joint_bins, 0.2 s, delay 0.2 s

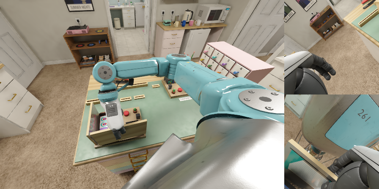R joints 78 38 -75 115 113 -89 -74, 310 -110 143, 0 0 -100, -87 50 -1, 4, tips 15 36 125, 24 55 126, 7 56 126. L joints 115 85 -106 133 74 -58 33, 418 299 196, 0 -1 -100, -94 35 -1, 60, tips 15 -9 125, 24 -84 125, 7 -84 125. Torso joints 319. Base. Head -42 47. Camera 123 -53 534, 50 -46 -73, -67 -74 0

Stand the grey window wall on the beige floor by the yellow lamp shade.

127 126 128 124 128 129 130 0 128 128 128 128 128 128 128 128 128 128 128 128 128 128 128 128 158 128 128 128 128 128 128 128 128 128 128 128 128 128 128 128
